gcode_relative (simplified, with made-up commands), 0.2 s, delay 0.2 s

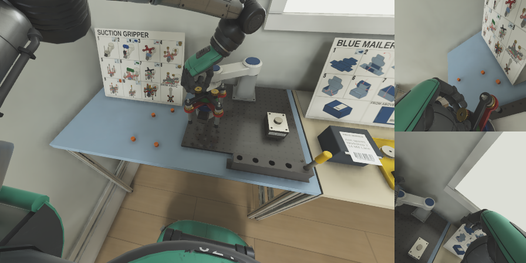R 478 -213 498, 0 0 -100, 100 0 0, 96, tips 15 -12 123, 21 106 124, 4 106 125, -13 107 122, -28 104 102. L 525 96 190, 0 0 -100, 21 -98 0, 20, tips 15 -29 124, 24 -64 126, 6 -64 125, -10 -41 65, -22 -40 59. Base. Head 11 45. Camera 139 16 481, 59 14 -80, 19 -98 -3

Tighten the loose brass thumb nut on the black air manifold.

T2 G91 G1 X-0.5 Y0.8 Z-0.5 A0.0 B0.1 C-24.8 S2.7
T2 M100 (thumb) 1.0 -11.7 -4.3
T2 M100 (index) -1.1 5.9 -2.4
T2 M100 (middle) -1.0 6.3 -2.7
T2 M100 (ring) 0.0 0.0 -3.0
T2 M100 (little) 1.2 0.1 -1.5
